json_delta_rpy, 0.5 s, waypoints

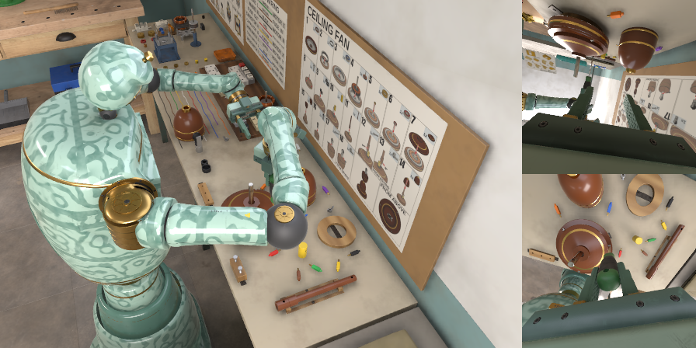R 445 -111 233, 0 0 -100, 55 -83 0, 31. L 499 178 184, 10 -95 -30, 99 10 0, 55. Base. Camera 104 -901 1103, 25 67 -70, 93 -36 -1

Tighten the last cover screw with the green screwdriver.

{"right": {"position": {"x": 2.2, "y": -0.6, "z": -4.4}, "rotation": {"roll": -0.7, "pitch": -0.7, "yaw": -63.9}, "grip": 0.20}, "left": {"position": {"x": 0.6, "y": 0.0, "z": -0.1}}, "base": {"forward": 0.0, "left": 0.1, "turn_left": 0.0}}
